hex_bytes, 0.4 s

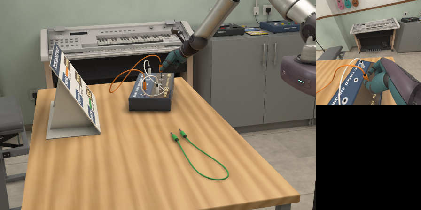R 6 500 1900, -70 72 -2, 0 3 100, 1, tips 15 36 123, 16 59 125, 7 45 62, -10 43 56, -22 42 50. Base. Camera 615, -1 34 94, 100 3 0

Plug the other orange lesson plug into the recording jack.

7C37FA8417FF838800FFF800800800800800800800800800800800800800800800800800800
